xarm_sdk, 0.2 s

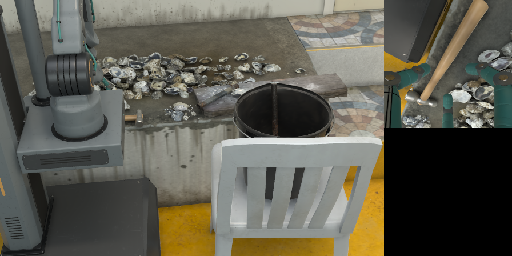R 65 341 513, 0 0 -100, 0 100 0, 66, tips 0 -41 146, 36 20 146, -36 20 146. Camera 295 -1275 1526, 6 81 -58, 100 -9 -2
arm.set_servo_cartesian([65.1, 341.3, 512.7, -179.8, 0.1, 179.8])
arm.set_gripper_position(392)
arm.move_thumb(0.0, -40.6, 146.2)
arm.move_index(35.5, 20.2, 146.3)
arm.move_middle(-35.7, 20.1, 146.2)

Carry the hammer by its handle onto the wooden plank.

arm.set_servo_cartesian([56.7, 343.8, 496.6, -180.0, 0.2, 179.8])
arm.set_gripper_position(393)
arm.move_thumb(0.0, -40.9, 146.1)
arm.move_index(35.6, 20.2, 146.2)
arm.move_middle(-35.8, 20.1, 146.2)
